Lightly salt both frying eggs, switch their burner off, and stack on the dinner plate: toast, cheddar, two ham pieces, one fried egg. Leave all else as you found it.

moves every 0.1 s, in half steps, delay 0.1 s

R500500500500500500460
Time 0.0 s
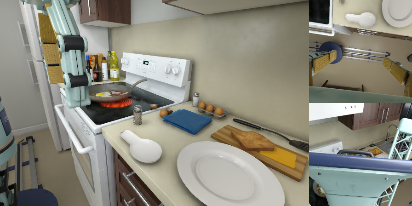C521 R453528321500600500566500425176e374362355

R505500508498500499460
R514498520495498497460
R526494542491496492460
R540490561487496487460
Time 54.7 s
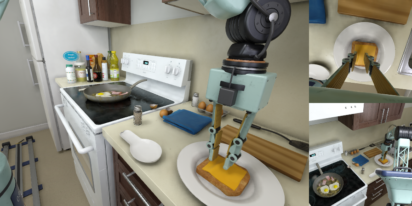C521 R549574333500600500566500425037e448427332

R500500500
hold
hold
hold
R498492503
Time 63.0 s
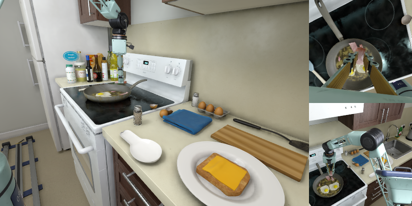C521 R445555487500600501518501402024e391414397

R559480414497492498500
R559484414496492500500
R560490412496492500500
R560494412497492498500
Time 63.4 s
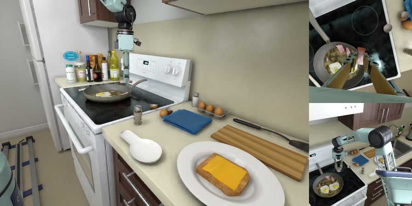C521 R458550468499600501524501403024e394409385

R558498411497492498500
R560500412497492498500
R560500412497492498500
R560502412497492498500
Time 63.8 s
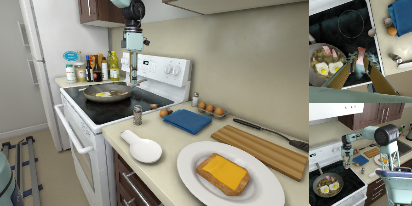C521 R471549449499600502530502405024e397407376

R560502412497492498500
R560500412495492497500
R561500411495492497500
R561502411497492498500
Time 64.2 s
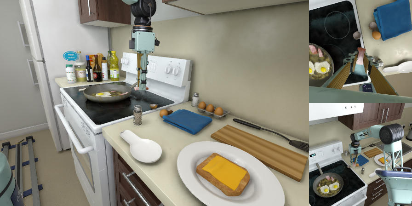C521 R484549429499600502536502407024e401407368

R561502411497492498500
R560502412497490498500
R560502412495490497500
R562500412495492497500
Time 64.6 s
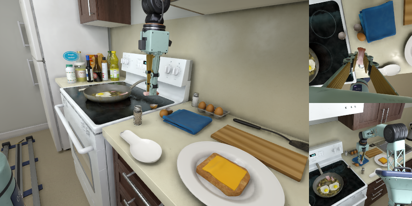C521 R497549410499600502542502409024e407407360

R561500413497492498500
R561502411497492498500
R561502411497492498500
R561502413497492498500
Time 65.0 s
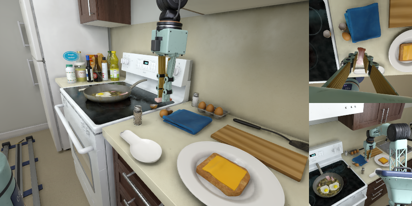C521 R510549390499600502548502412024e414408354

R561506413495492497500
R560512412495492497500
R557518413497492498500
R559528417497492498500
